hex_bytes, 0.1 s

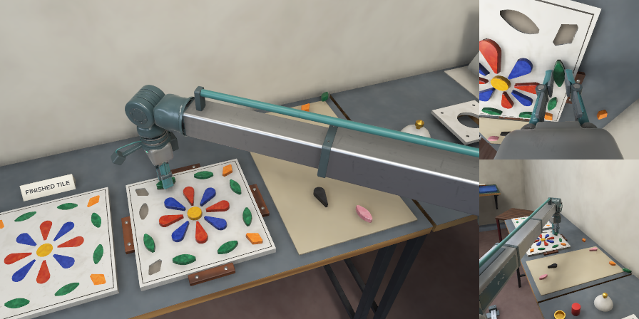R -216 740 691, 0 100 0, -50 0 86, 20. Base. Camera 780, -3 70 71, 100 4 0

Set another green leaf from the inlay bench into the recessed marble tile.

80280281C800800800E51800800800
